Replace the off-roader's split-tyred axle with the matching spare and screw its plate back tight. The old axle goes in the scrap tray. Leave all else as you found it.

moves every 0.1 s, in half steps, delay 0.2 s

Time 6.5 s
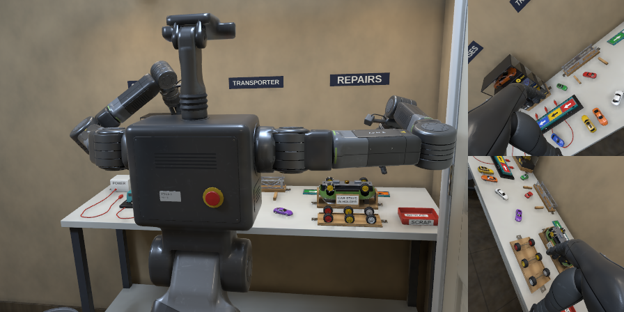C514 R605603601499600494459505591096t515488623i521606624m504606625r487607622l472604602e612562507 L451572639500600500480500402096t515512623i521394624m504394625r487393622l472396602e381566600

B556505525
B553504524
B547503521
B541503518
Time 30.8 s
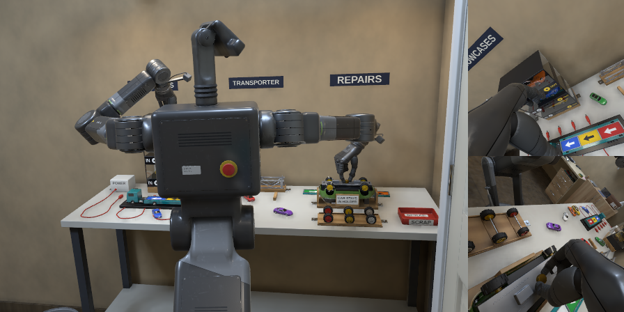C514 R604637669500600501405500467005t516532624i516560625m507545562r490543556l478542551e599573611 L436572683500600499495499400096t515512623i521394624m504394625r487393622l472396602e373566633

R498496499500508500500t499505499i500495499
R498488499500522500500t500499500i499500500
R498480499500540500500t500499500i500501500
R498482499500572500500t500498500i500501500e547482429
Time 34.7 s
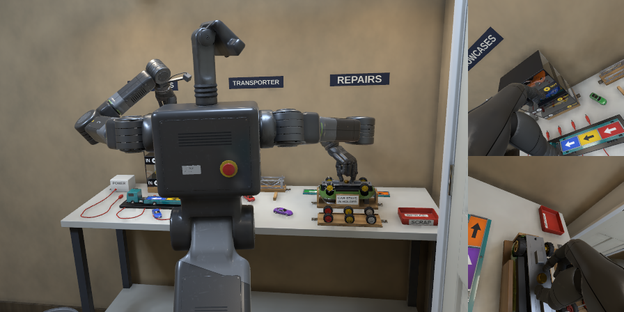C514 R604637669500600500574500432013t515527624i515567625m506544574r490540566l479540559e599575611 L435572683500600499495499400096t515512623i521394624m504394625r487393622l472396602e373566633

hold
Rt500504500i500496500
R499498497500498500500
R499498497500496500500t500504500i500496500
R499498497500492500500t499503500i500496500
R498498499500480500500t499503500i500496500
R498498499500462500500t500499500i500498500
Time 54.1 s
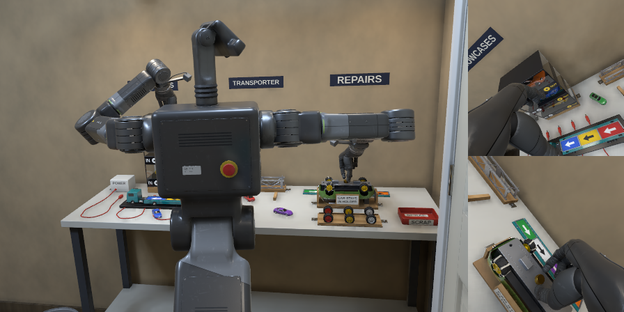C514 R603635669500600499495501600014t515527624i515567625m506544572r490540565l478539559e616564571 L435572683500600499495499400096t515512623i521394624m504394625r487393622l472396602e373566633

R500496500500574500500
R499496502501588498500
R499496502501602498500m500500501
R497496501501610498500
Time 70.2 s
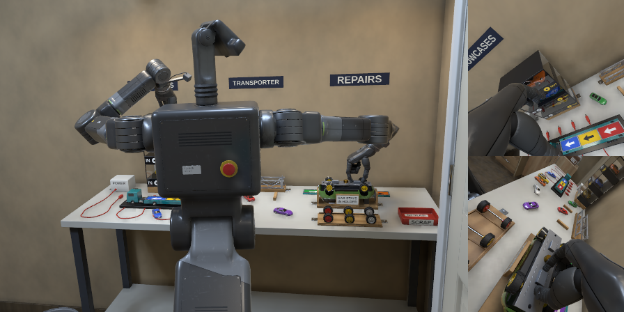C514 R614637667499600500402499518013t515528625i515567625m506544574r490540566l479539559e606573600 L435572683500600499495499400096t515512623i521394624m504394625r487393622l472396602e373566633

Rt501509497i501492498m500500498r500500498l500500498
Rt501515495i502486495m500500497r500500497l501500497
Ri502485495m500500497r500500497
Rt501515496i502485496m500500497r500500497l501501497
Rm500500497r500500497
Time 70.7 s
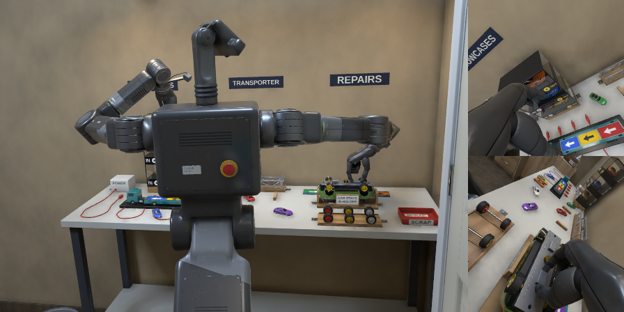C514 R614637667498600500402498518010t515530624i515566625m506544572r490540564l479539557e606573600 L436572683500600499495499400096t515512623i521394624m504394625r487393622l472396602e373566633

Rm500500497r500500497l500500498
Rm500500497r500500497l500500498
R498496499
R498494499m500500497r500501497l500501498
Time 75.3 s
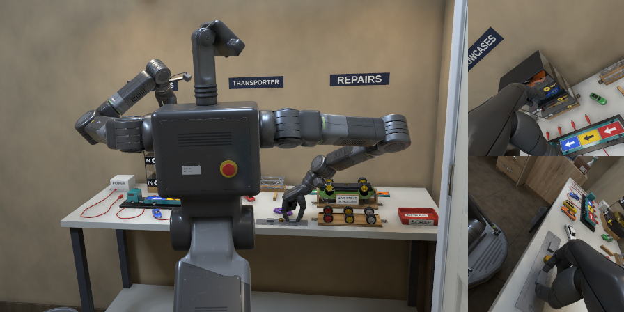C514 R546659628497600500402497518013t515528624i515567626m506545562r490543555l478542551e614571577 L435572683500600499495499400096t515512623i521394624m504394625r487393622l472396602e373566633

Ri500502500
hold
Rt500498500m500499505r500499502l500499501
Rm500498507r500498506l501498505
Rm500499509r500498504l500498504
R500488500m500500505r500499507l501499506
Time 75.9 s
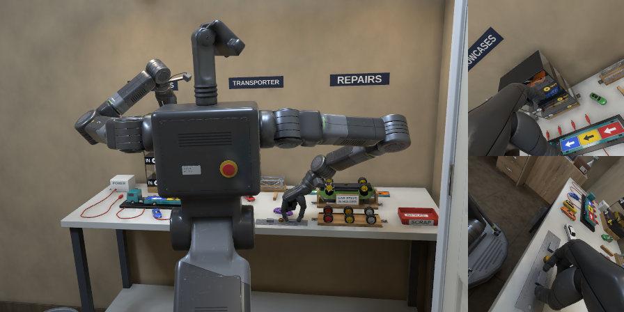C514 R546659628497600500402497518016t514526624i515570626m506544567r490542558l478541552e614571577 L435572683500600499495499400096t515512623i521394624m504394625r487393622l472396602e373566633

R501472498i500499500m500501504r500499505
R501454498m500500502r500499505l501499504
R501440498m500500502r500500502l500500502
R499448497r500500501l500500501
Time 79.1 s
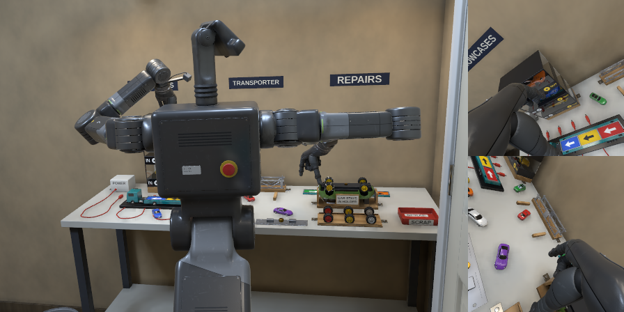C514 R566627649498600500458499591072t515488623i515605624m507543574r490540566l479539559e616561562 L435572683500600499495499400096t515512623i521394624m504394625r487393622l472396602e373566633

R545500550501538498500
R546500548501540498500
R546502548500540500500
R544502547500538500500
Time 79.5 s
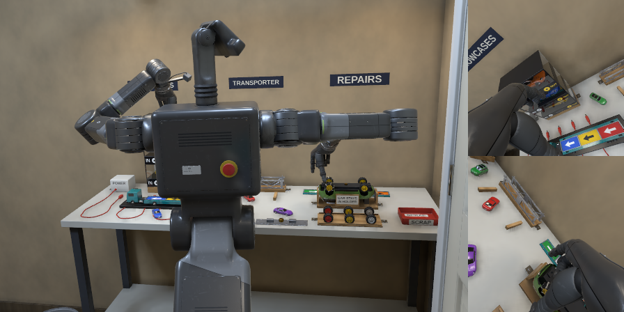C514 R575627659499600500483500599072t515488623i515605624m507543574r490540566l479539559e616563567 L435572683500600499495499400096t515512623i521394624m504394625r487393622l472396602e373566633

R540500546499536497500e497502539
R535500539499530497500e494502535
R523496526501520498500
hold
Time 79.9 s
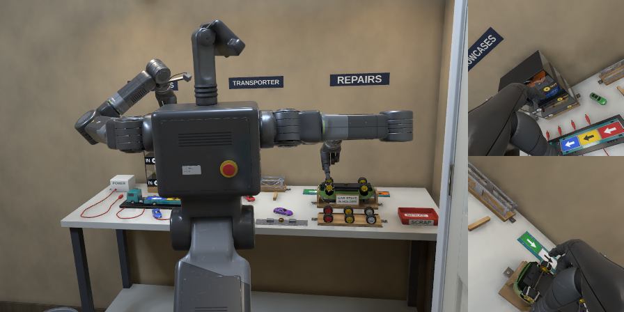C514 R584628669499600500509500600072t515488623i515605624m507543574r490540566l479539559e615565574 L435572683500600499495499400096t515512623i521394624m504394625r487393622l472396602e373566633

hold
hold
hold
hold
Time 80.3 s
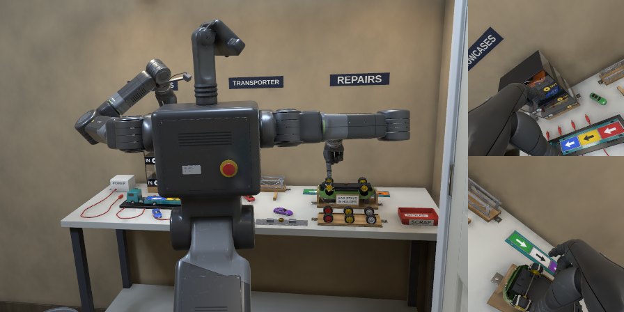C514 R587628672500600500518500598072t515488623i515605624m507543574r490540566l479539559e615565577 L435572683500600499495499400096t515512623i521394624m504394625r487393622l472396602e373566633

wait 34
R498512499t500502501i500498501
R498528499t500501500i501500500
R499540497
R499540497t500499500i500501500
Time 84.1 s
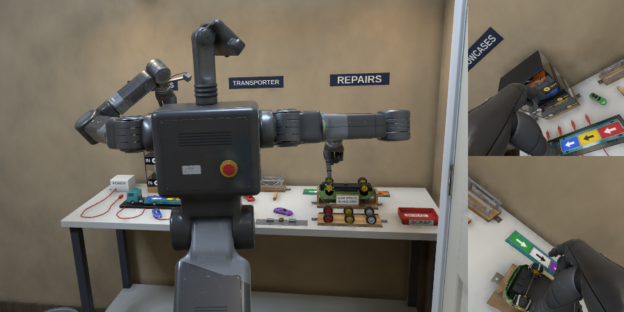C514 R587629672500600500518500598071t515488623i515605624m507543574r490540566l479539559e615565577 L435572683500600499495499400096t515512623i521394624m504394625r487393622l472396602e373566633

R499536497
R498526499
R498514499
hold
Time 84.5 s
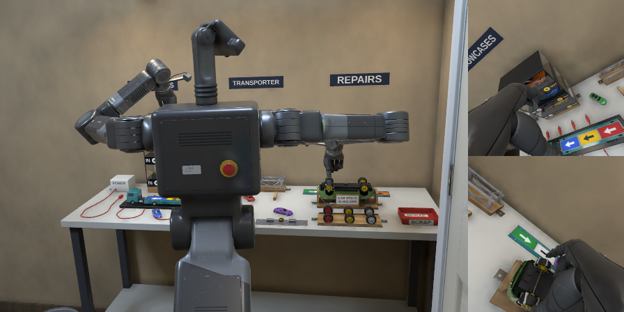C514 R588637672500600500518500598070t515489623i515604624m507543574r490540566l479539559e614567578 L435572683500600499495499400096t515512623i521394624m504394625r487393622l472396602e373566633

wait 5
R498496499
hold
hold
hold
Rt500502501i500497501
Rt500510501i500490501
Rt500515501i500485501
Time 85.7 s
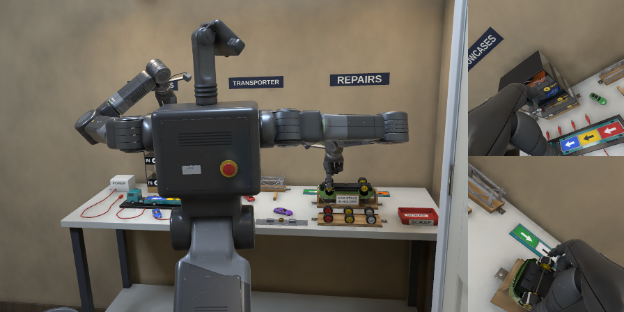C514 R588639672500600500518500598070t515489623i515604624m507543574r490540566l479539559e614568579 L435572683500600499495499400096t515512623i521394624m504394625r487393622l472396602e373566633

Rt500511501
Rt500502501i500500501m500500499r500500499l500500499
R498496499t500497500m500500498r500500498l500500498
Rt500498500i500500501m500500497r500500497
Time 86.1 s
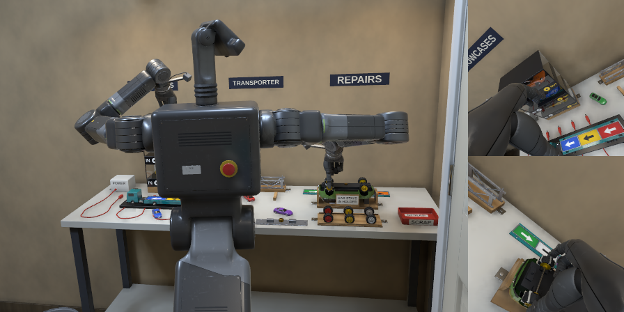C514 R588639672500600500518500598057t515497625i515595625m507543574r490540566l479539559e614568579 L435572683500600499495499400096t515512623i521394624m504394625r487393622l472396602e373566633

Rt500505500i500496500l501500498
hold
R498496499m500500499r500501499
Ri500497500
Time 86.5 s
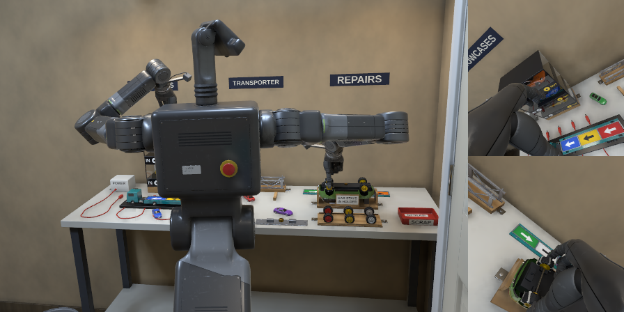C514 R587639672500600500518500598060t515494625i515596626m507543571r490540563l478539557e614568579 L435572683500600499495499400096t515512623i521394624m504394625r487393622l472396602e373566633

hold
Ri500496501
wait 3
R499496497
R499494497
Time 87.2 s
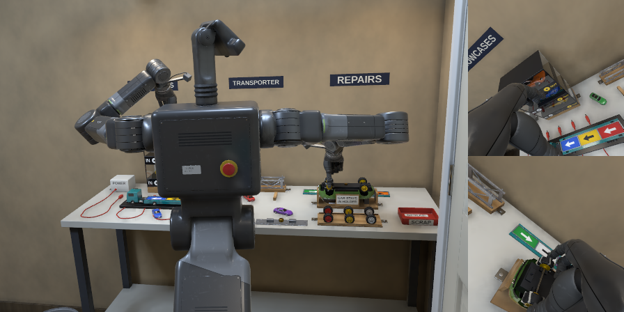C514 R587639672500600500518500598058t515496624i515594626m507543570r490541562l479539557e614568579 L435572683500600499495499400096t515512623i521394624m504394625r487393622l472396602e373566633

R499492497
R498488499
R498484499
R498478499
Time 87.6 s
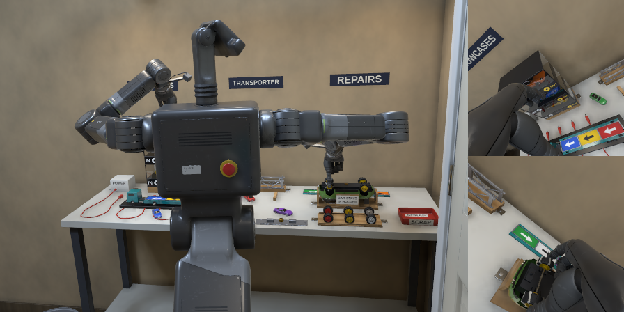C514 R588638672500600500518500598058t515496624i515594626m507543570r490541562l479539557e614568578 L435572683500600499495499400096t515512623i521394624m504394625r487393622l472396602e373566633

R498474499
R498470499
R499468497
R497468496
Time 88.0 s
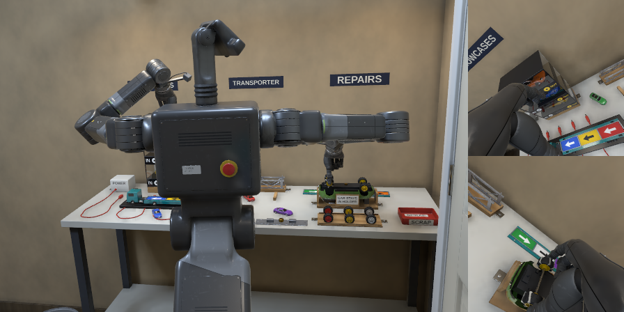C514 R588634672500600500518500598057t515496624i515594626m507543570r490541562l479539557e615567578 L435572683500600499495499400096t515512623i521394624m504394625r487393622l472396602e373566633

R498470499
R498474499
R498484499
hold
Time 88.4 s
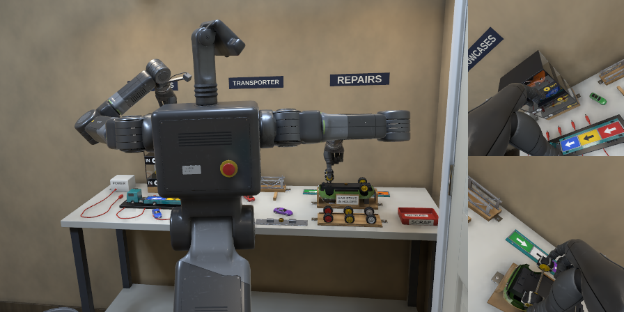C514 R588629672500600500518500598057t515496624i515593626m507543570r490541562l479539557e615566577 L435572683500600499495499400096t515512623i521394624m504394625r487393622l472396602e373566633

Rt500504501i500498500
hold
hold
R517496484500510500500
R539496470500520500500
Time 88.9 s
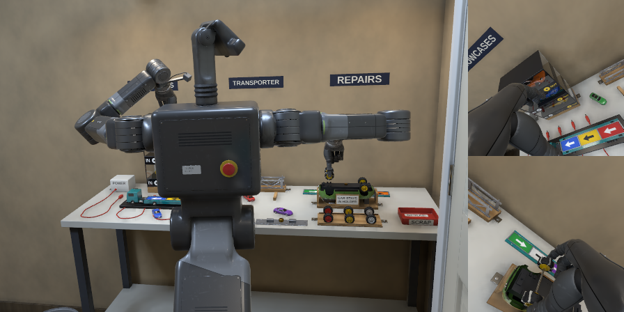C514 R588628672500600500518500598056t515497625i515594626m507543570r490541562l479539557e615565577 L435572683500600499495499400096t515512623i521394624m504394625r487393622l472396602e373566633

R562494454501528498500
R572492446500532500500
R579492440500536500500
R579492440498538499500
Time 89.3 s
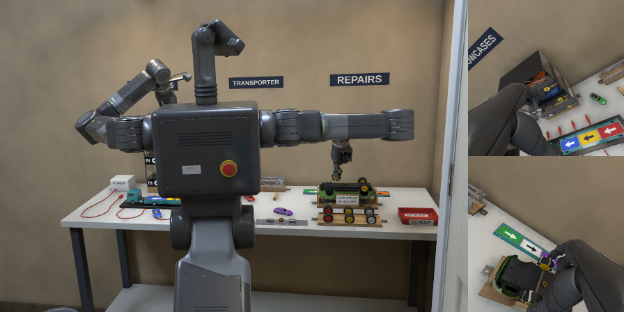C514 R598627665500600500534500594056t515498625i515594626m507543570r490541562l479539557e616563568 L435572683500600499495499400096t515512623i521394624m504394625r487393622l472396602e373566633

R579492440498538499500
R581492441500538500500
R581492441500538500500e498490448
R581492441498536499500e495492451
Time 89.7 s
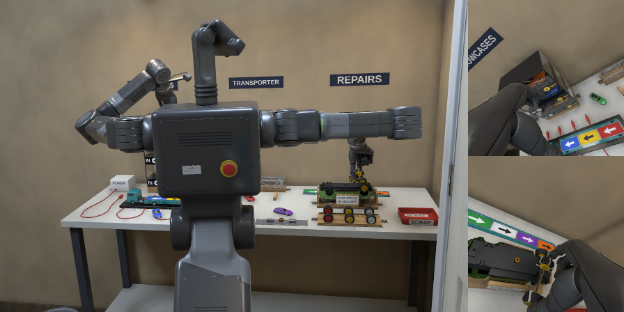C514 R612626654500600500555500584056t515498625i515594626m507543570r490541562l479539557e616560560 L436572683500600499495499400096t515512623i521394624m504394625r487393622l472396602e373566633

R578494442499538497500e495496460
R578498444499538497500
R573506448500536500500
R571518449500532500500
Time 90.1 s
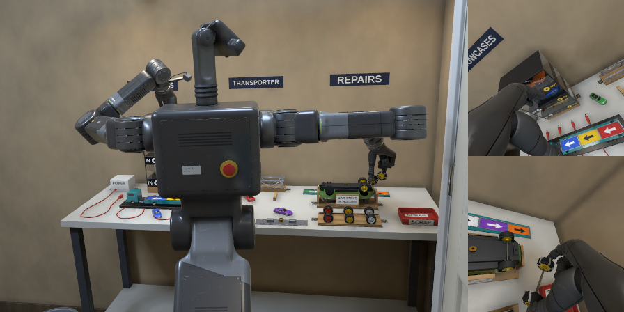C514 R629625643500600500574500567056t515498625i515594626m507543570r490541562l479539557e615558550 L436572683500600499495499400096t515512623i521394624m504394625r487393622l472396602e373566633

R569536448500528500500
R571550448500526500500
R571556449500526500500
R564556453499524497500
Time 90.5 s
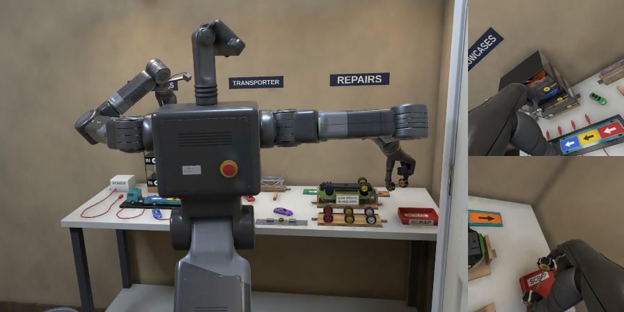C514 R645632631499600500588501548056t515498625i515594626m507543570r490541562l479539557e614557545 L435572683500600499495500400096t515512623i521394624m504394625r487393622l472396602e373566633

R551548462499520497500
R539538470498516499500
R521520483500510500500
hold
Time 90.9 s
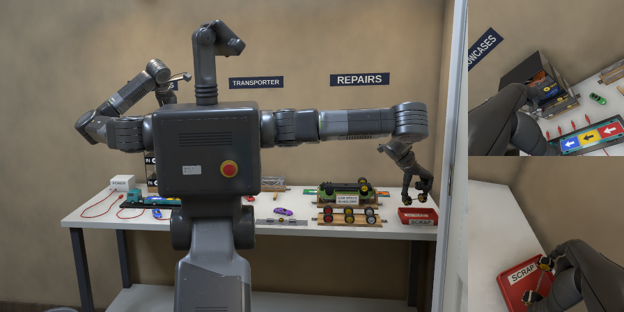C514 R655641624500600500593500536056t515498625i515594626m507543570r490541562l479539557e614557546 L436572683500600500495500400096t515512623i521394624m504394625r487393622l472396602e373566633

Rt500501500
hold
hold
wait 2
R498498504
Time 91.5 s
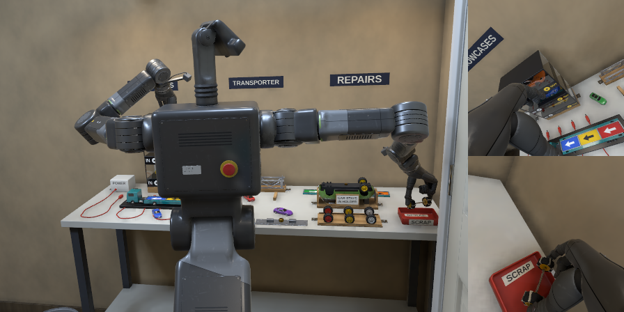C514 R657643622500600500594500533056t515497625i515593626m507543570r490541562l479539557e615557547 L435572683500600499495499400096t515512623i521394624m504394625r487393622l472396602e373566633

hold
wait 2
R498512499
R498526499
R499538502
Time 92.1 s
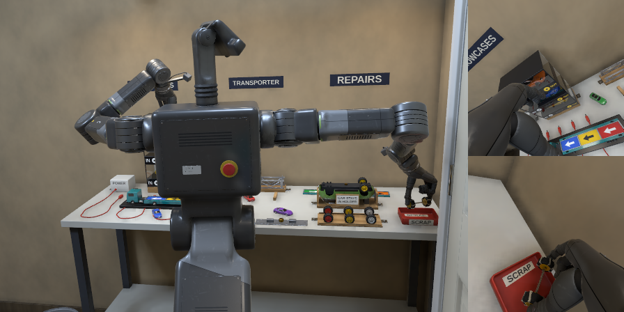C514 R657644623500600500594500533056t515497625i515593626m507543570r490541562l479539557e615557548 L435572683500600499495499400096t515512623i521394624m504394625r487393622l472396602e373566633

R501540503
R499536502
R498526499
R497514501
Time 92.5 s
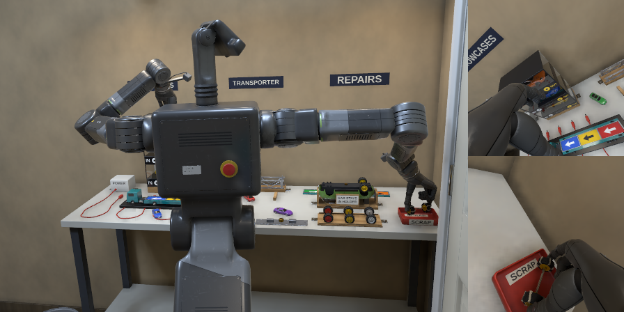C514 R657650623500600500594500533056t515497625i515593626m507543570r490541562l479539557e615559551 L435572683500600500495500400096t515512623i521394624m504394625r487393622l472396602e373566633

hold
hold
hold
hold
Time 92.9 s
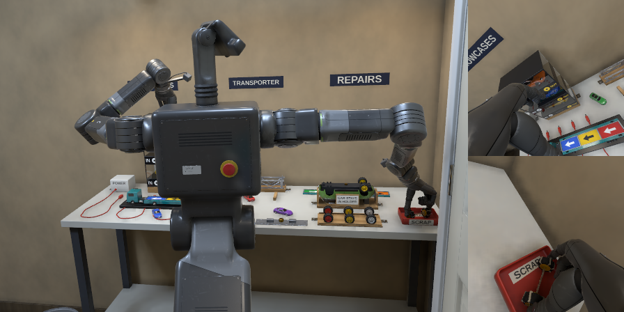C514 R658654623500600500594500533056t515497625i515593626m507543570r490541562l479539557e616560553 L435572683500600499495500400096t515512623i521394624m504394625r487393622l472396602e373566633

Rt500501500i500499500
Rt500499500i500501500
Rt500499500i500502500
Rt500498500i500502500
Rt500497500i500503500
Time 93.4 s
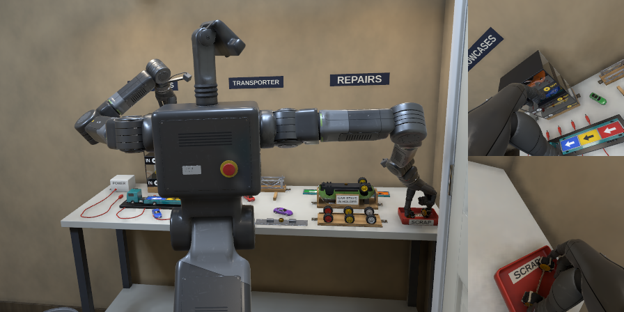C514 R658654623500600500594500533058t515496624i515594626m507543570r490541562l479539557e616560554 L435572683500600499495499400096t515512623i521394624m504394625r487393622l472396602e373566633

Rt500497500i500503500
hold
R497494501i500502500m500500502r500500501l500500501
R497474501t500501500i500502500r500500502
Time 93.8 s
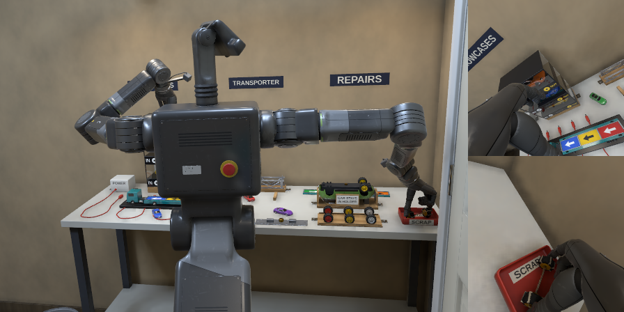C514 R658654623500600500594500533064t514492624i515598626m507543570r490541562l479539557e616560554 L435572683500600499495499400096t515512623i521394624m504394625r487393622l472396602e373566633

R496450500l500500501
R487432500501498498500m500500502l500500501
R471434500500492500500i500501500r500499501l500500502e492490456
R454456503500480500500r500499501
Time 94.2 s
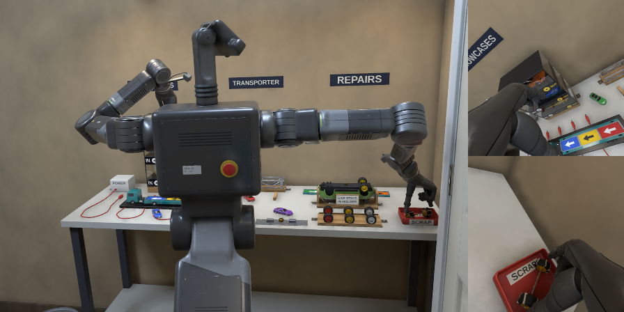C514 R657648623500600500594500533064t515493624i515600625m507543572r490541564l479539558e615558551 L436572683500600499495499400096t515512623i521394624m504394625r487393622l472396602e373566633

R443482504500470500500m500500501r500499501
R433496506500464500500r500500501
R426500507500462500500
R421500507500460500500
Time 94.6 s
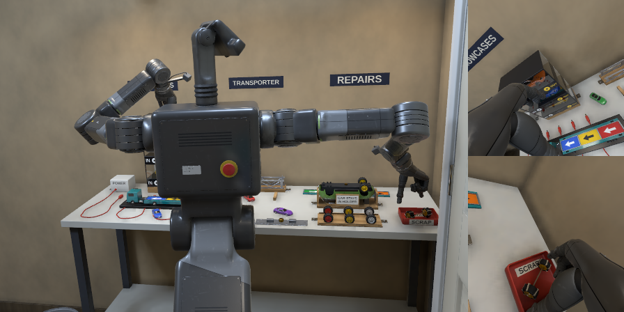C514 R648641624500600500589500546064t515493624i515600625m507543574r490540565l479539559e614556544 L435572683500600499495499400096t515512623i521394624m504394625r487393622l472396602e373566633

R421502507500462500500
R422500505500462500500
R422502505499462502500
R421500507499462502500
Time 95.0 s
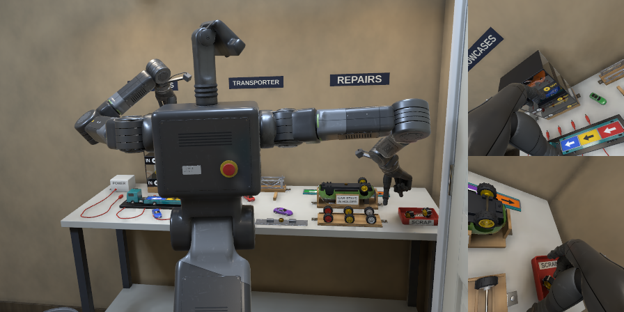C514 R633642625501600500573499568064t515493624i515600625m507543574r490540566l479539560e613554540 L435572683500600499495499400096t515512623i521394624m504394625r487393622l472396602e373566633

R423500508500462500500
R421500507502462501500e498500495
R422502505502462501500e499500497
R421500507500462500500e501502503
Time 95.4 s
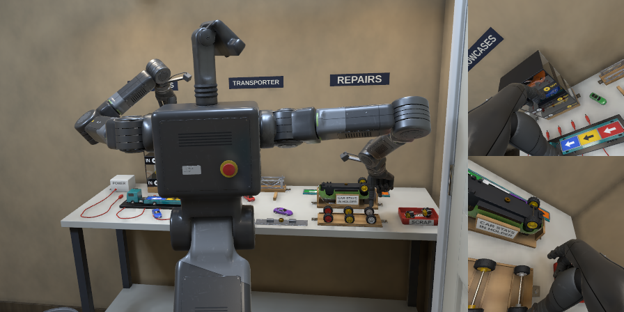C514 R618642626501600500553500585064t515493624i515600625m507543574r490540566l479539560e612553539 L435572683500600499495499400096t515512623i521394624m504394625r487393622l472396602e373566633

R424502506500464500500
R430500507499466502500
R440500505499472502500
R463498503500482500500
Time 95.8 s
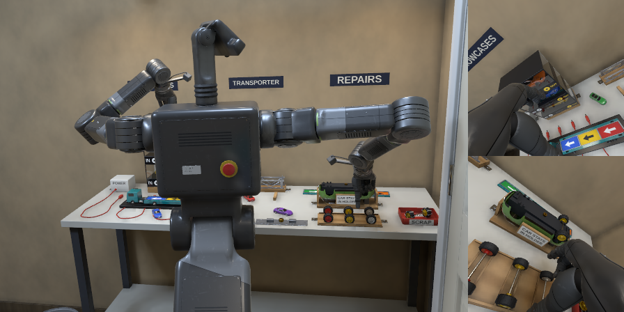C514 R603643628501600500530499595064t515493624i515600625m507543574r490540566l479539560e612553539 L435572683500600500495500400096t515512623i521394624m504394625r487393622l472396602e373566633

R484498501
hold
hold
R499514502t500497499i500504499
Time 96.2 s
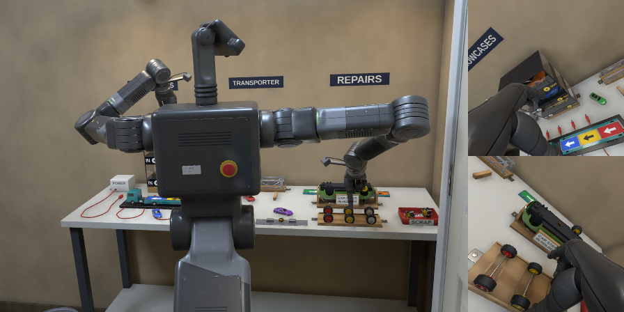C514 R597643628500600500519500598064t515493624i515600625m507543574r490540566l479539560e612553540 L435572683500600499495499400096t515512623i521394624m504394625r487393622l472396602e373566633

R497528501t501496499i501505499
R497540501
R497540501
R496536500t500499500i500502499
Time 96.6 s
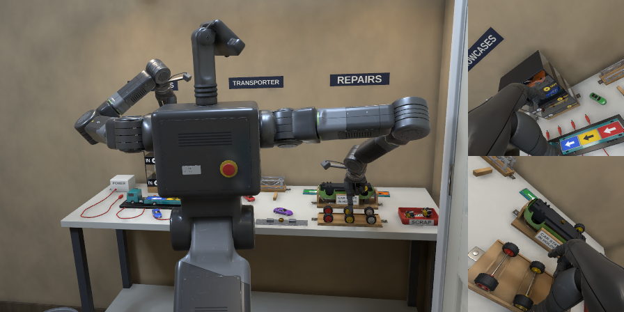C514 R597648628500600500519500598069t515489623i516603625m507543574r490540566l479539560e613555543 L435572683500600500495500400096t515512623i521394624m504394625r487393622l472396602e373566633

R496526500
R497514501
hold
hold
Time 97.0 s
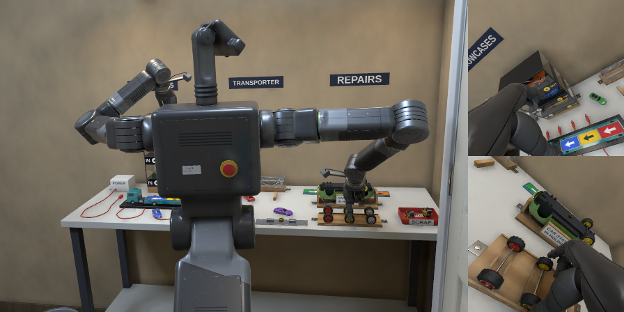C514 R597654628500600500519499598069t515488623i516601625m507543574r490540566l479539560e614557546 L435572683500600499495499400096t515512623i521394624m504394625r487393622l472396602e373566633

R498498499
hold
Rt500505501i499496500
Rt500511501i499490500
Rt500511501i500493500
Rt500503501i501502500
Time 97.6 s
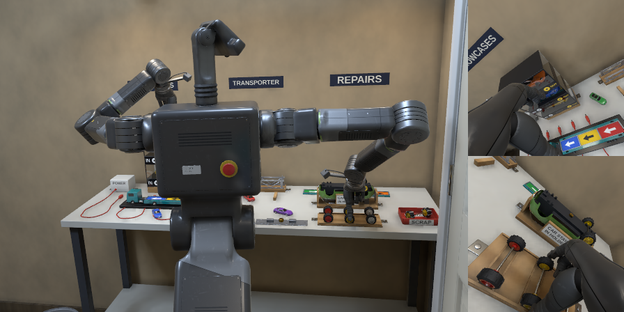C514 R597654628500600500519499598067t515490624i515599626m507543574r490540566l479539560e614557546 L435572683500600499495500400096t515512623i521394624m504394625r487393622l472396602e373566633

Rm500500498r500500498l500500498
R497496501t500504501i500497501m500500497r500500497
Rt500505500i500493500l500500498
Ri500496500m500500498l501500498
